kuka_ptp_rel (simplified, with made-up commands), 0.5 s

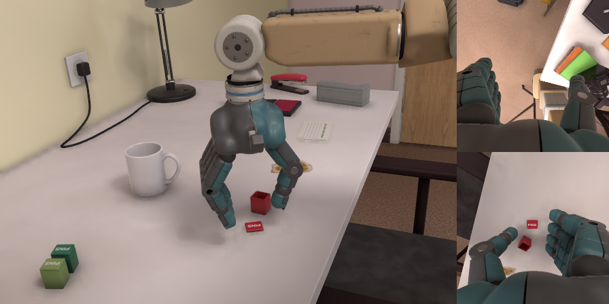R joints 5 42 84 42 -90 -16, 413 -516 61, 0 0 -100, 97 23 0, 65, tips 0 -47 180, 43 43 183, 14 43 183, -14 43 183, -43 43 183. L joints 54 15 64 18 -115 99, 653 241 284, 0 0 -100, 0 -100 0, 156, tips 0 97 180, 43 -93 183, 14 -93 183, -14 -93 183, -43 -93 183. Torso joints 619. Camera 331 177 461, 15 -90 -41, -99 -13 -7

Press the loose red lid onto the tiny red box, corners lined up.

R: PTP_REL {A1 0.42, A2 -2.41, A3 -3.64, A4 -2.58, A5 2.55, A6 -1.95}
R: GRIP(37.2)
R: SET_thumb({thumb_x 0.0, thumb_y 7.7, thumb_z -0.8})
R: SET_index({index_x 0.0, index_y -7.2, index_z 0.1})
R: SET_middle({middle_x 0.0, middle_y -7.2, middle_z 0.1})
R: SET_ring({ring_x 0.0, ring_y -7.2, ring_z 0.1})
R: SET_little({little_x 0.0, little_y -7.2, little_z 0.1})
L: PTP_REL {A1 -0.02, A2 0.00, A3 0.05, A4 0.00, A5 -0.03, A6 0.01}
